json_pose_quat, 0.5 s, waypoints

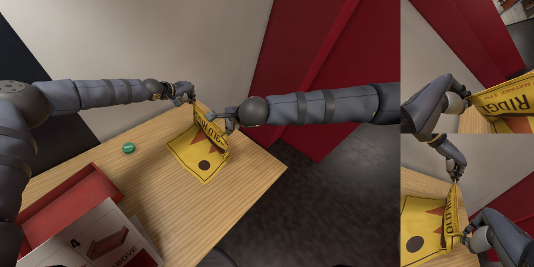R 533 -106 999, 6 1 -100, 100 7 6, 0, tips 15 33 124, 17 47 124, 6 46 63, -11 43 55, -22 42 50. L 709 37 997, 29 -26 -92, -68 62 -39, 0, tips 13 -43 124, 22 -52 126, 2 -49 125, -13 -47 122, -28 -49 109. Base. Head 0 49. Camera 128 0 1441, 66 0 -75, 0 -100 0
{"right": {"position": [0.533, -0.106, 0.999], "rotation": [0.021, 0.680, 0.732, 0.023], "gripper": 0.000, "thumb": [0.015, 0.033, 0.124], "index": [0.017, 0.047, 0.124], "middle": [0.006, 0.046, 0.063], "ring": [-0.011, 0.043, 0.055], "little": [-0.022, 0.042, 0.050]}, "left": {"position": [0.709, 0.037, 0.997], "rotation": [0.080, -0.398, 0.895, -0.183], "gripper": 0.000, "thumb": [0.013, -0.043, 0.124], "index": [0.022, -0.052, 0.126], "middle": [0.002, -0.049, 0.125], "ring": [-0.013, -0.047, 0.122], "little": [-0.028, -0.049, 0.109]}, "base": [0.000, 0.000, 0.000], "head": [-0.001, 0.852]}

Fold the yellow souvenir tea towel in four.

{"right": {"position": [0.570, -0.151, 1.014], "rotation": [0.035, 0.681, 0.731, 0.033], "thumb": [0.019, 0.067, 0.108], "index": [0.024, 0.014, 0.102], "middle": [0.006, 0.045, 0.063], "ring": [-0.010, 0.044, 0.055]}, "left": {"position": [0.746, -0.005, 1.013], "rotation": [0.089, -0.396, 0.892, -0.199], "thumb": [0.019, -0.077, 0.106], "index": [0.019, -0.029, 0.115], "middle": [0.004, -0.040, 0.120]}, "head": [-0.001, 0.855]}
